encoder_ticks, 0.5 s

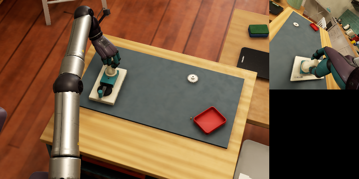R joints -20 68 -15 21 -18 111 119, 682 96 126, 0 0 -100, -34 -94 0, 25, tips 16 27 124, 24 66 125, 6 68 125, -10 40 65, -21 39 59. Torso joints 661. Base. Camera -435 -429 1555, 57 21 -80, 35 -94 0
1815,2825,1882,2283,1838,3314,3397,25,16,27,124,24,66,125,6,68,125,-10,40,65,-21,39,59,661,0,0,2048

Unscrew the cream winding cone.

1804,2796,1881,2340,1828,3269,3372,8,18,60,111,22,50,120,5,51,118,-10,40,61,-20,39,54,661,0,0,2048
